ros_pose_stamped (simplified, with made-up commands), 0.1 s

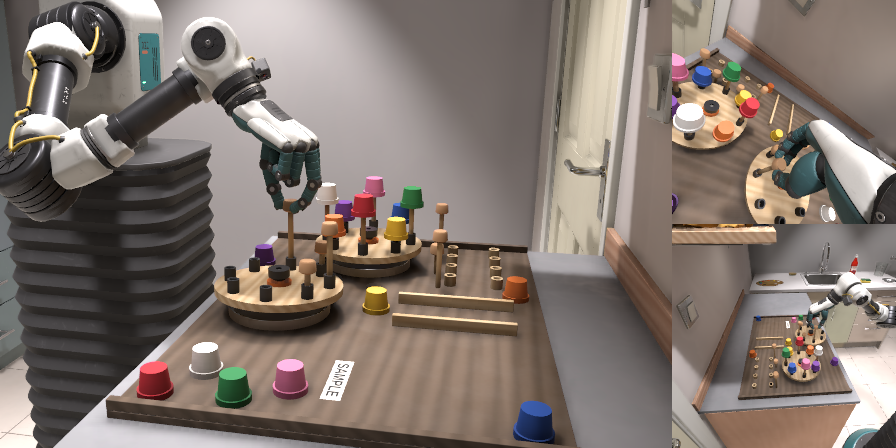R 475 -415 142, 0 -1 -100, 99 -17 0, 12, tips 15 32 124, 24 60 125, 6 58 126, -10 43 56, -22 42 51. Base. Camera 714 -1265 350, -19 95 -26, 98 20 0
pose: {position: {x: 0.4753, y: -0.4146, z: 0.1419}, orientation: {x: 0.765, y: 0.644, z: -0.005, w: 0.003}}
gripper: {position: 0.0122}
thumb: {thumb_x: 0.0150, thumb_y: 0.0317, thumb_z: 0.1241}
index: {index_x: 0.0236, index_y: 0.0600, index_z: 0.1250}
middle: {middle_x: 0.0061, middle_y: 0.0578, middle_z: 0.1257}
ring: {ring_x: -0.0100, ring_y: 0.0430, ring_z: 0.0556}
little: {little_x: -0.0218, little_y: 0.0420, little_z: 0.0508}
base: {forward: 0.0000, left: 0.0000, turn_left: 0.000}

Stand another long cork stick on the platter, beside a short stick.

pose: {position: {x: 0.4746, y: -0.4124, z: 0.1402}, orientation: {x: 0.765, y: 0.644, z: -0.013, w: 0.008}}
gripper: {position: 0.0000}
thumb: {thumb_x: 0.0160, thumb_y: 0.0477, thumb_z: 0.1191}
index: {index_x: 0.0226, index_y: 0.0530, index_z: 0.1230}
middle: {middle_x: 0.0061, middle_y: 0.0498, middle_z: 0.1217}
ring: {ring_x: -0.0102, ring_y: 0.0432, ring_z: 0.0554}
little: {little_x: -0.0212, little_y: 0.0413, little_z: 0.0512}
